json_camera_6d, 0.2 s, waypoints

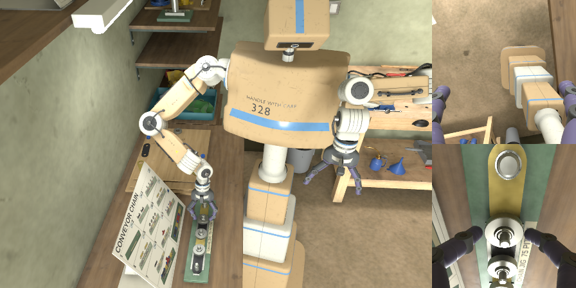R -55 307 1410, -1 89 45, 100 4 -6, 50, tips 0 -34 146, 0 32 146. L 343 122 991, 1 78 63, -96 -17 23, 126, tips 0 75 146, 0 -74 147. Base. Camera 1160, 0 -78 -63
{"right": {"position": [-0.055, 0.307, 1.410], "rotation": [0.075, -0.451, 0.889, 0.997, 0.041, -0.063], "gripper": 0.050, "thumb": [0.000, -0.034, 0.146], "index": [0.000, 0.032, 0.146]}, "left": {"position": [0.343, 0.122, 0.991], "rotation": [-0.285, 0.602, -0.746, -0.959, -0.174, 0.225], "gripper": 0.126, "thumb": [0.000, 0.075, 0.146], "index": [0.000, -0.074, 0.147]}, "base": [0.000, 0.000, 0.000]}

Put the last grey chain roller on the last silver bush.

{"right": {"position": [-0.055, 0.307, 1.410], "rotation": [0.075, -0.452, 0.889, 0.997, 0.041, -0.063], "gripper": 0.054, "thumb": [0.000, -0.036, 0.146], "index": [0.000, 0.035, 0.146]}, "left": {"position": [0.342, 0.122, 0.991], "rotation": [-0.285, 0.603, -0.745, -0.959, -0.174, 0.226], "gripper": 0.126, "thumb": [0.000, 0.075, 0.146], "index": [0.000, -0.074, 0.147]}, "base": [0.000, 0.000, 0.000]}
